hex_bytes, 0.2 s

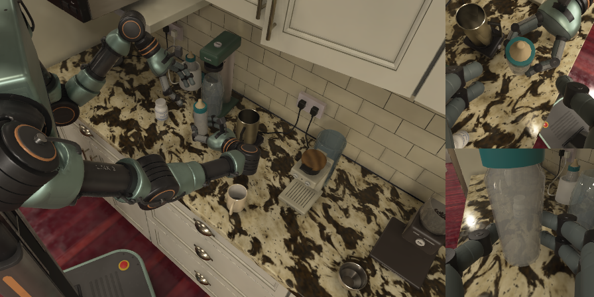R -23 825 817, -57 24 79, 81 0 59, 37, tips 0 -27 145, 12 27 147, -12 26 146. L -80 702 835, 57 81 -14, -24 0 -97, 76, tips 0 47 146, 12 -46 146, -12 -46 147. Camera 1830, 4 75 66, 100 -5 0

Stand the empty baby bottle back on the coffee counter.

801800804800800800D378008008008008008008008008007EB7FA90D8008008007998007DE800800822800800822800
